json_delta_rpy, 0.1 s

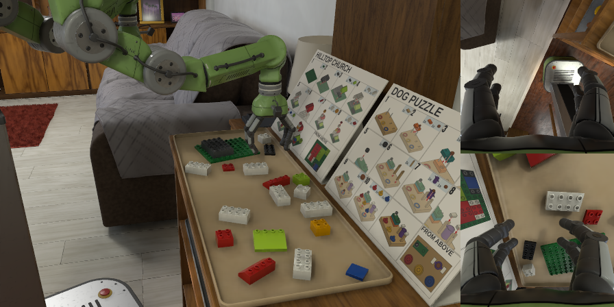R 559 -216 62, 1 -2 -100, -92 40 -2, 72, tips 19 -44 146, 18 44 147, -18 44 147, -18 -44 147. L 392 320 190, 0 0 -100, 0 -100 0, 126, tips 18 74 147, 18 -74 147, -18 -74 147, -18 74 147. Base. Camera -147 -1058 523, 52 75 -41, 83 -56 0

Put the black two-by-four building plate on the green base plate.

{"right": {"position": {"x": 4.4, "y": 8.2, "z": 0.2}, "rotation": {"roll": -2.8, "pitch": 3.9, "yaw": 7.0}}}
